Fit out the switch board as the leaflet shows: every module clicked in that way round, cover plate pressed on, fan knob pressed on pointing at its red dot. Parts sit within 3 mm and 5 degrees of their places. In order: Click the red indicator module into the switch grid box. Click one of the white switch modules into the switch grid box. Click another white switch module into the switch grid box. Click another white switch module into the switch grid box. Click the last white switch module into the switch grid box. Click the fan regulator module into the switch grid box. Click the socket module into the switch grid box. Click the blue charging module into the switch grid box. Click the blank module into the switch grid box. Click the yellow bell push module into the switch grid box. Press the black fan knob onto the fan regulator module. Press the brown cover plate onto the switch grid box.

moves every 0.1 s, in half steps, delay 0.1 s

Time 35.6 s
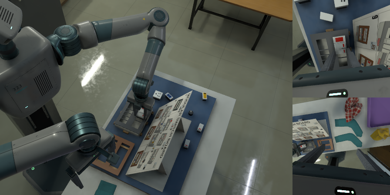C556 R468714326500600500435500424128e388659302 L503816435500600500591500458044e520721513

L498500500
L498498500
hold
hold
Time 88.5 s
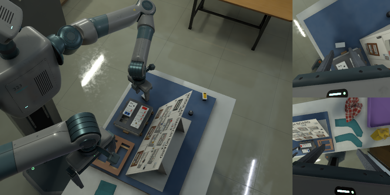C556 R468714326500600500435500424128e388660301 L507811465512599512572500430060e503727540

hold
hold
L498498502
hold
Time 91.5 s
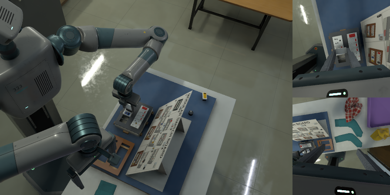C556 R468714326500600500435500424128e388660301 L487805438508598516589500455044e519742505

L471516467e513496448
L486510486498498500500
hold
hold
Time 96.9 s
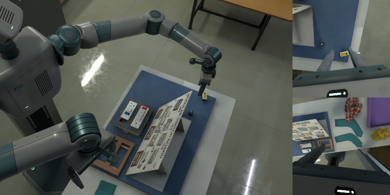C556 R468714326500600500435500424128e387660301 L587806472498600500514501599060e516729520

L546554503
L518536500502496496500
L504518498
L498504498
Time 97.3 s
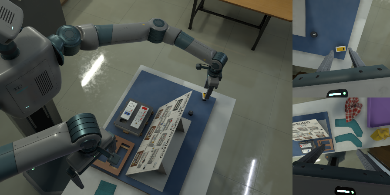C556 R468714326500600500435500424128e387660301 L595814473499600500506500600060e519734510

hold
hold
hold
L498512498
L498526498500500500494
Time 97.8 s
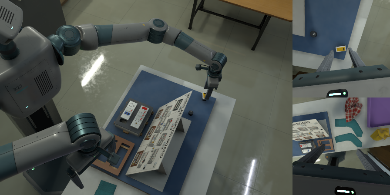C556 R468714326500600500435500424128e387660301 L595815472500600500506500600060e519734510

L496536498
L496536498
L496524500
hold
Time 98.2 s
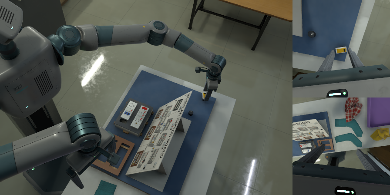C556 R468714326500600500435500424128e387660301 L595820472500600500506500600054e520736509

hold
L498498500500502498478
hold
hold
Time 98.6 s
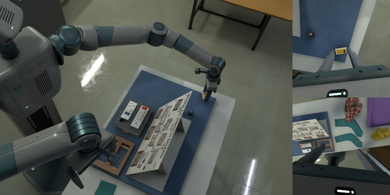C556 R468714326500600500435500424128e387660301 L595821472500600500507500600048e520737508

L496496500500500500500
hold
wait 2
L496478500
L494458500
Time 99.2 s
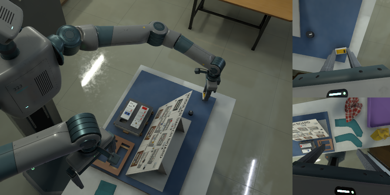C556 R468714326500600500435500424128e387660301 L595821472500600500507500600044e519737508

L486424498500506500500
L472398495500516500500e497452530
L444390488500530500500e487450552
L414398482500542502500
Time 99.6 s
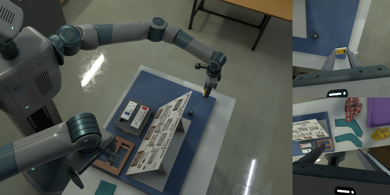C556 R468714326500600500435500424128e387660301 L593810471501600500512500599044e519733512

L385428477500552502500
L369456472500558502500
L359482472500562502500
L357494468500564504500
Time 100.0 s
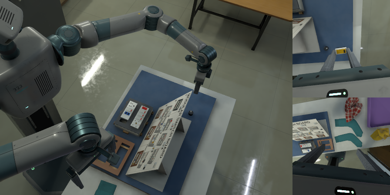C556 R468714326500600500435500424128e387660301 L576799468502600501539499592044e514726524

L357498466500568504500
L359498464500570504500
L361498462500570504500
L363498458500572504500
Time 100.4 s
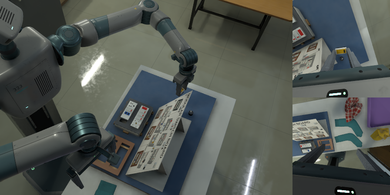C556 R468714326500600500435500424128e388660301 L554799462501600501570498571044e508724533

L365498454500572504500
L367500450500572502500
L367502446500572502500
L367504444500572502500e517510476
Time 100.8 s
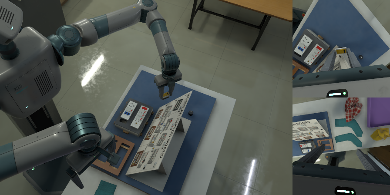C556 R468714326500600500435500424128e388660301 L533798455501600501592499539044e507724536

L368508440500570502500e525514461
L370510436500568502500
L370514432500566502500
L370518430500562502500
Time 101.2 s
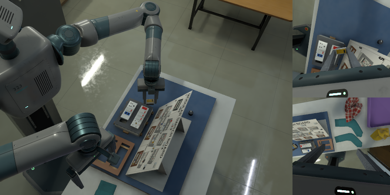C556 R468714326500600500435500424128e388660301 L513800445501600500600499500044e510726531

L368522430500558502500
L370524430500554502500
L378526435500544502500e541552385
L394526441500532502500
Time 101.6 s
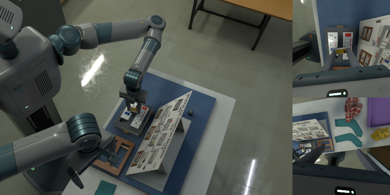C556 R468714326500600500435500424128e388660301 L492804434501600500595499468044e517733516

L425522458500520502500
L453518475
hold
hold
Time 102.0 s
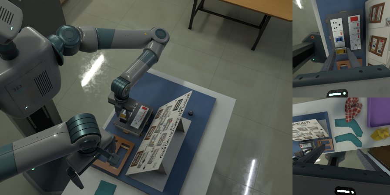C556 R468714326500600500435500424128e388660301 L481808427500600501591500458044e521740501

hold
hold
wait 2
L496506500
L496514500500498498500
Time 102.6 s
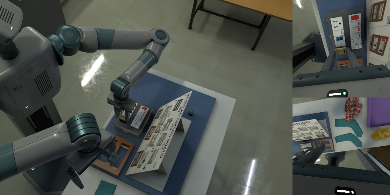C556 R468714326500600500435500424128e388660301 L480808427500600500590500457044e521741500

L496520500
L498522500
L498524500
L498526500
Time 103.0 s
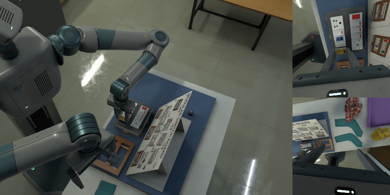C556 R468714326500600500435500424128e388660301 L480811427500600500591500458044e521743500

L498528502
L498526502
L498522500
L498518500
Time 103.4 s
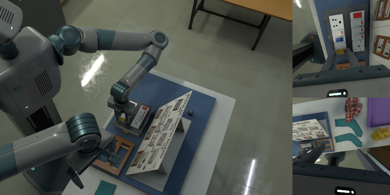C556 R468714326500600500435500424128e388660301 L480816427500600500591500458044e520745501

L496514500
L498512500500500500500
L498506500
L498500502
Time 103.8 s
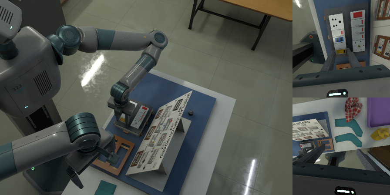C556 R468714326500600500435500424128e388660301 L480816427500600500591500458044e520746501

L498498502
hold
hold
hold
hold
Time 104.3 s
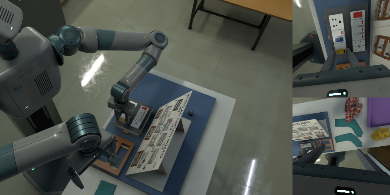C556 R468714326500600500435500424128e388660301 L480816427500600500591500458044e520746501

hold
hold
L496498500500500500516
hold
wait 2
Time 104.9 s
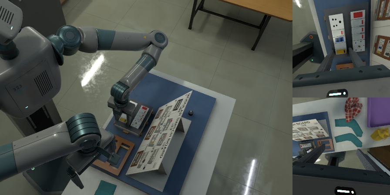C556 R468714326500600500435500424128e388660301 L480816427500600500591500458060e520746501

L498496500
L502480502
L508462508500498500500
L531446527502488498500
L555442548502474498500
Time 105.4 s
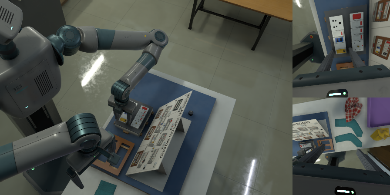C556 R468714326500600500435500424128e388660301 L481813428500600500591500459060e520744502

L580454568504458498500
L596472583506444498482
L604486589508434498500
L604494589508428500500
